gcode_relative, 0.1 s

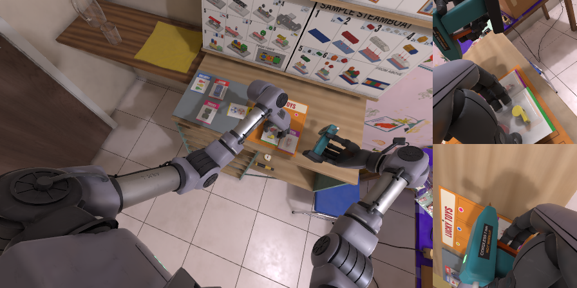R 651 -91 144, -1 100 -3, 9 -3 -100, 44, tips 14 22 124, 23 80 126, 5 81 125, -13 74 122, -34 75 109. L 600 72 49, 0 0 -100, -32 95 0, 37, tips 15 -21 124, 23 -73 125, 5 -73 125, -12 -43 56, -28 -40 51. Base. Camera 202 37 744, 27 24 -93, 66 -75 0

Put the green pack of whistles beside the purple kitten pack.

T1 G91 G1 X0.0 Y0.0 Z0.0 A0.0 B0.0 C0.0 S40.8
T2 G91 G1 X0.4 Y-0.4 Z-3.9 A0.0 B0.0 C0.0 S22.4
